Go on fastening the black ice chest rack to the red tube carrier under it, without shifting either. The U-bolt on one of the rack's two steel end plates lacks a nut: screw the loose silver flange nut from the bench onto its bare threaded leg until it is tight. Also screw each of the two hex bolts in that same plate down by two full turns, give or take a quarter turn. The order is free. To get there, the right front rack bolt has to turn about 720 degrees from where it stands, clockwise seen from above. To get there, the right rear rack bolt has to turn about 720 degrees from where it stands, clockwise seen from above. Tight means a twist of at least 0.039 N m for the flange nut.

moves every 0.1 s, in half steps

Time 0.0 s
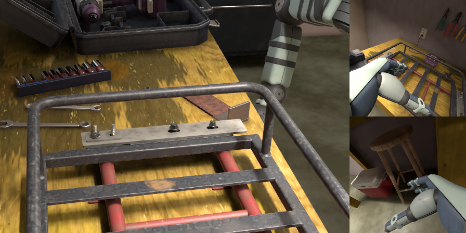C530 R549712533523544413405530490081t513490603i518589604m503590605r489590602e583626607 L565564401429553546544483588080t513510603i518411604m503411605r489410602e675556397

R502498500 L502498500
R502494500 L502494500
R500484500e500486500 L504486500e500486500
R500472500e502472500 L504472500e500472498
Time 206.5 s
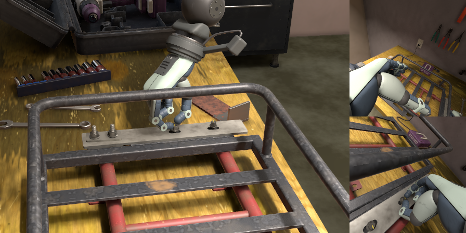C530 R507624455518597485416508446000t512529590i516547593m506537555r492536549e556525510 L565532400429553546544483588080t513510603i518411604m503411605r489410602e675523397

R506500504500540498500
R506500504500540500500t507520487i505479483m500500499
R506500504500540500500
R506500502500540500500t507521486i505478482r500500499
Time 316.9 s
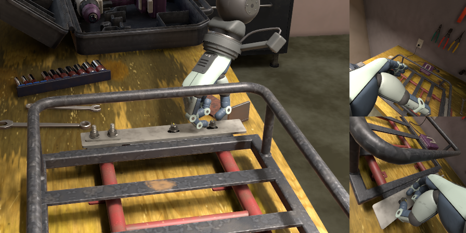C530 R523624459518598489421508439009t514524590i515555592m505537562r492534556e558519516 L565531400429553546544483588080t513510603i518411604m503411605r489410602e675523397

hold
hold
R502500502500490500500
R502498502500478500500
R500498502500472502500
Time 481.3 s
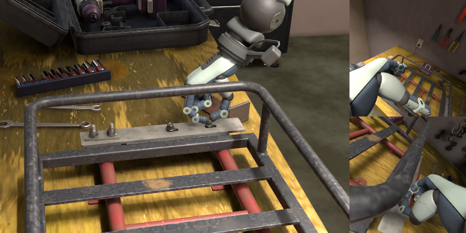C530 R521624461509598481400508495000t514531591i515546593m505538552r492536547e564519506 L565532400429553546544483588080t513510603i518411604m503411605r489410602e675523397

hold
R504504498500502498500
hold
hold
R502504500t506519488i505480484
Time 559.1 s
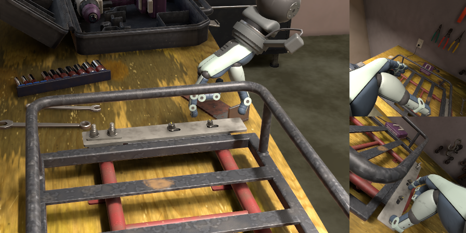C530 R526619461501598479402497482048t513498603i512581604m505537562r492534555e567515510 L565532400429553546544483588080t513510603i518411604m503411605r489410602e675523397

R514502503497502510500i501503503
R512502503497502508500t500499501
R512502503497500508500i500501500
R512502503497500508500
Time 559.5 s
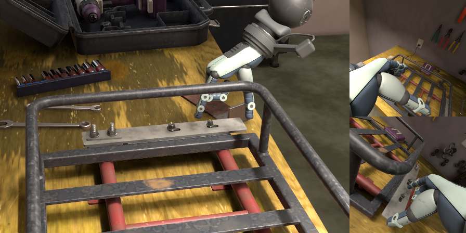C530 R528619461494597477402490482051t513496605i513583605m505537562r492534555e570515506 L565532400429553546544483588080t513510603i518411604m503411605r489410602e675523397

R510500503497500508500
R508500505497500508500
R504500504498502506500
hold
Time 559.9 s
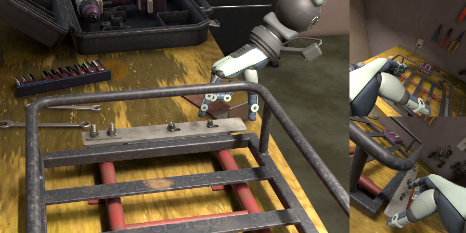C530 R529620461489596475403485483051t513496605i513583605m505537562r492534555e573516503 L565532400429553546544483588080t513510603i518411604m503411605r489410602e675523397

hold
hold
hold
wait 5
R500502504
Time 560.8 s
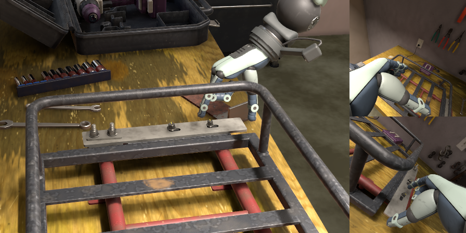C530 R529620461489596475403485483051t513496605i513583605m505537562r492534555e573516502 L565532400429553546544483588080t513510603i518411604m503411605r489410602e675523397

R500506506
R500508506
R502508504
R502508502
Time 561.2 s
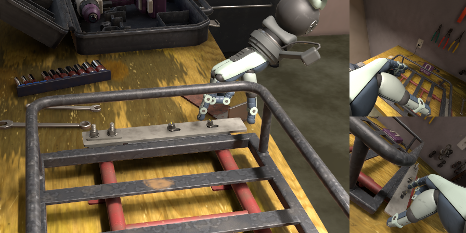C530 R529622462489596476403485483051t513496605i513583605m505537562r492534555e572517502 L565532400429553546544483588080t513510603i518411604m503411605r489410602e675523397

R500508502
R500508502
R502506502
R502504504
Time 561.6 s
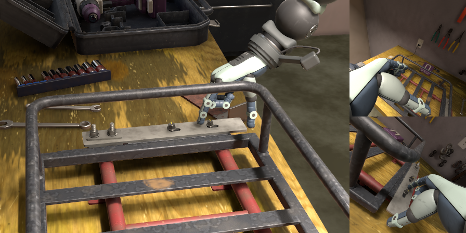C530 R529623462489596475403485483051t513496605i513583605m505537562r492534555e572518500 L565532400429553546544483588080t513510603i518411604m503411605r489410602e675523397

hold
R500502502
hold
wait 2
R502498504t500502499i500496497
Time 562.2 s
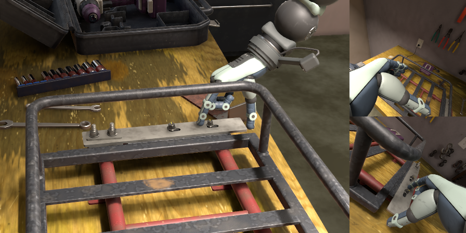C530 R529624462489596475403485483051t513496605i513583605m505537562r492534555e571519500 L565532400429553546544483588080t513510603i518411604m503411605r489410602e675523397

Rt500504496i500494495
Rt500505494i500495494
Rt500504494i500497495
Rt500503497i500499500
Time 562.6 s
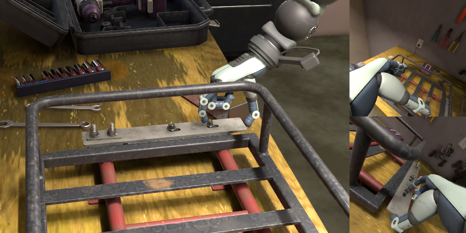C530 R529624462489596475403485483043t513502600i513577600m505537562r492534555e571518500 L565532400429553546544483588080t513510603i518411604m503411605r489410602e675523397

Rt500504503i500495502m500500499r500500499
Rm500500498r500500498
Rt500505501i501493498m500500497
Rt500506498r500500498
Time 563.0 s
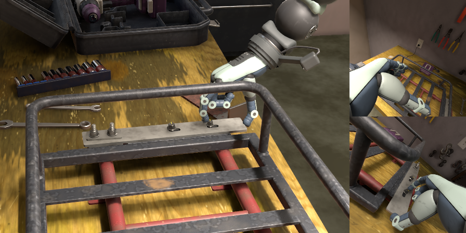C530 R529623462489596475403485483040t513503602i512575601m505537561r492534554e571518500 L565532400429553546544483588080t513510603i518411604m503411605r489410602e675523397

Rt500505498
Ri500495499
Rm500500499
hold
hold
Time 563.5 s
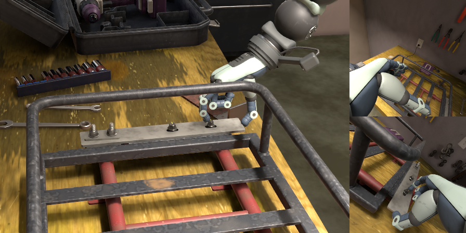C530 R529624462489596475403485483036t513507600i513573598m505537558r492534552e571518500 L565532400429553546544483588080t513510603i518411604m503411605r489410602e675523397

hold
Rt500501500i500498500
Rt500499500i500501500
Rt500499501i500501501
Rt500499502i500501502
Rt500499502i500501502
Rt500499502i500501502
Rt502497504i500503506
Rt501499503i500503505
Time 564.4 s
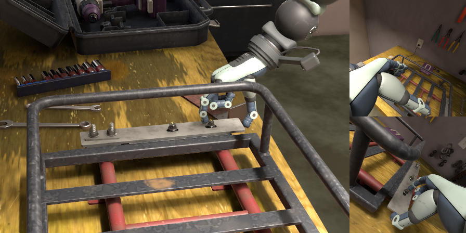C530 R529624462489596475403485483041t513504603i512577603m505537558r492534552e571518500 L565532400429553546544483588080t513510603i518411604m503411605r489410602e675523397

Rt501497502i500503503m500500502r500500501
Rt498496500m500500503r500500502
Ri500502500m500500503r500500503
Rt499496500m500500502
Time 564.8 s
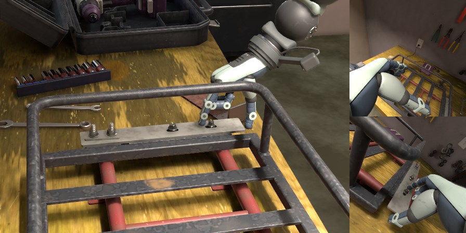C530 R529624462489596475403485483046t513500605i512580606m505537560r492534554e571518500 L565532400429553546544483588080t513510603i518411604m503411605r489410602e675523397

hold
Rm500500501
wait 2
R499476508
R499452516500498500500
